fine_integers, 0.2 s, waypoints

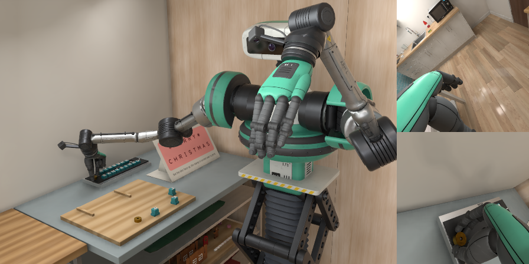R 160 -798 38, 0 1 -100, -80 -60 -1, 23, tips 15 26 125, 25 62 125, 6 65 125, -10 41 57, -22 41 52. L 561 249 495, 0 0 -100, -100 0 0, 96, tips 15 12 123, 21 -106 124, 4 -106 125, -13 -107 122, -28 -104 102. Base. Camera 1193 578 728, -75 -59 -29, -61 79 -3
15953,-79773,3803,-28051,13939,67,2250,1466,2573,12490,2479,6180,12541,629,6465,12549,-1034,4131,5688,-2166,4094,5180,56084,24886,49468,22197,-22178,24,9600,1507,1202,12308,2107,-10566,12423,399,-10620,12530,-1252,-10691,12154,-2812,-10440,10220,0,0,0

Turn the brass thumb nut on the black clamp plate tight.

16014,-79864,3669,-30346,7805,98,3143,1466,2373,12489,2479,7080,12541,628,6897,12545,-1034,4131,6088,-2166,4094,5480,56191,24798,49417,22200,-22181,9,9600,1507,1202,12308,2107,-10566,12423,399,-10620,12530,-1252,-10690,12154,-2812,-10440,10220,9,-6,1
